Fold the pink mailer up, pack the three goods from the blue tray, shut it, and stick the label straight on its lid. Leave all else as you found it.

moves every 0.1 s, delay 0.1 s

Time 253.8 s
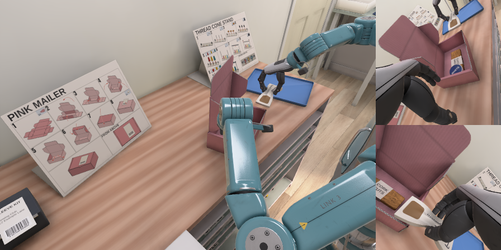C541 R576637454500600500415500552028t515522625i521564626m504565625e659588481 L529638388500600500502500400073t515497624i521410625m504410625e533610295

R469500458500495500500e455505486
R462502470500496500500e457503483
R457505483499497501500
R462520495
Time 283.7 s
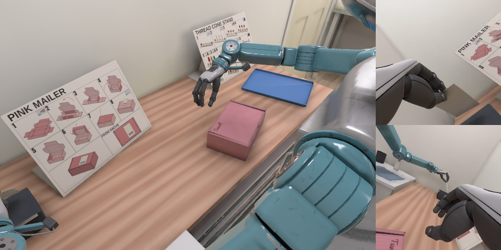C541 R514633431486586451427458447031t515523625i521570625m504570625e606602455 L386628331448568552548573452000t515458623i523449624m505447624e488616270

R499501504502500499500 L504490503493500493500
R499501505504500499500 L507485505490501490500
R499502506504501499500 L511484507488501489500
R499502508504501498500 L520484514488500489500
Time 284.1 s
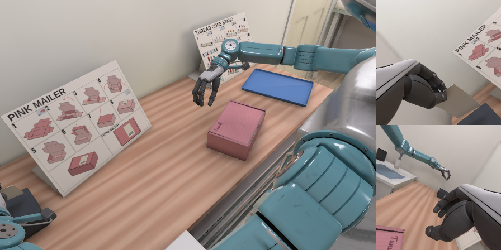C541 R514633433487588454427460445031t515523625i521570625m504570625e605601455 L388625333455577546553564445000t516458623i524450624m505447624e485606265

R499502508505501498500 L528485522490500490500
R498501507505501499500 L534489528494499493500
R499502507505500499500 L537493533497499496500
R499502507505500498500 L538496535500500498500
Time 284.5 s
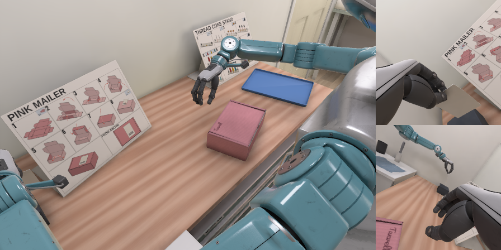C541 R514634437488591461425466444031t515523625i521570625m504570625e604599455 L401619342466588533561547437000t516458623i524450624m505447624e482593260

R498502507504501498500 L538497536502500500500
R498502507504501499500 L538499535502500501500
R499502507505500499500 L538500535502500502500t504478490m500509496
R499501507505500498500 L538501536503500502500
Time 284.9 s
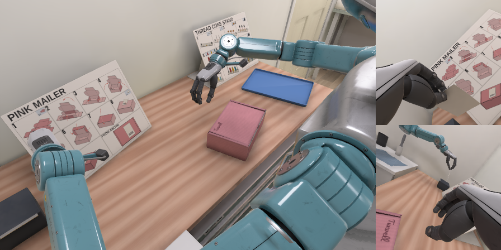C541 R513635439490593466424470442031t515523625i521570625m504570625e603598455 L415618356466588534562548438000t516458623i524450624m505447624e482598262

R499501507505501498500 L538501536503500503500
R499502507505501499500 L538501535503500503500
R499503507504501499500 L539501535504499504500
R498502507504500498500 L539502535504498504500
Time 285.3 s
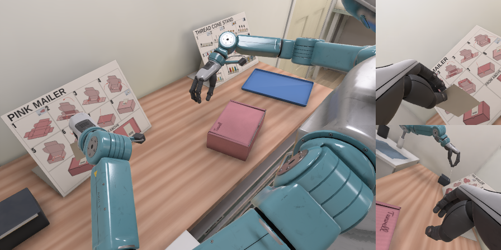C541 R513636443491596473423477441031t515523625i521570625m504570625e602596456 L432618372462585537560553440000t516458624i524450624m505447625e483610271

R498502507505500498500 L539503534504498505500
R498501507505500499500 L539503534504498505500
R499502507505501499500 L540504534504497506500e517529539
R499502507504501498500 L540504534505496506500e521528540
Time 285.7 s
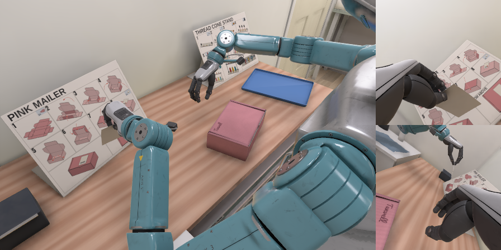C541 R512637446493598480422482440031t515523625i521570625m504570625e600594456 L448619387456580541558561445000t516458624i524450624m505447625e488624286

R499502507504501498500 L540505534505495507500e526527540
R499502507505500499500 L541506533505495507500e530524540
R499502507505500499500 L541505533506495508500t505477489m499509495e532521538
R499502507505501498500 L541506533506494508500e534518537
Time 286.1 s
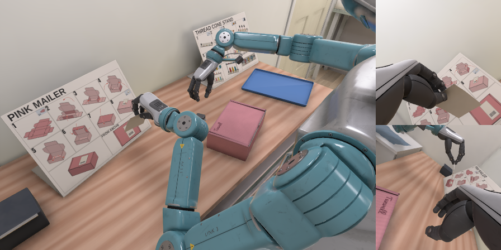C541 R512638449496599486421488440031t515523625i521570625m504570625e599593456 L465621402445572543555570454000t516458624i524450624m505447625e499635303

R498502507505501498500 L541507532506494508500e535513536
R498502507504500499500 L541506532506494508500e535509535
R499502507504500499500 L541506532506494509500e534504534
R499502506504501499500 L539506531506494508500e531500533
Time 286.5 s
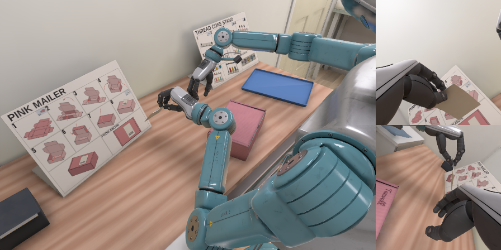C541 R511639453498600493421494440031t515523625i521570625m504570625e598591455 L482623416434561544550579465000t517458623i524449624m503448624e513642319

R499501506504501499500 L535506528506494507500e522495532
R499502505504500499500 L529505523505495506500e510491529
R499501504503500499500 L521503518503497505500e504489523
L511502509e501493513
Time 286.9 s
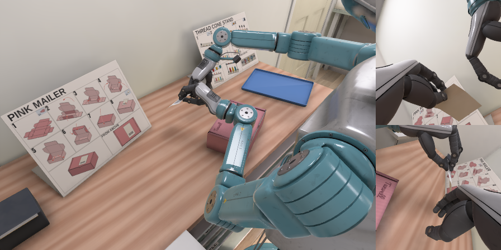C541 R511640455499600499420499440031t515523625i521570625m504570625e597590455 L498625429423548542542588477000t517458623i524449624m503448624e523639335

L504500503501500501500
Li495514493m502509495
hold
B499499500
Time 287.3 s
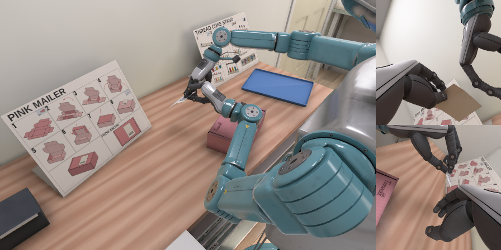C541 R511640456500600500420500440031t515523625i521570625m504570625e597590455 L500625431422546542541589478000t517458623i525449624m504448624e523638336

Lt503477489i494515492 B496493500
B489483501
B481472502
Li498513494m499508496 B474462502
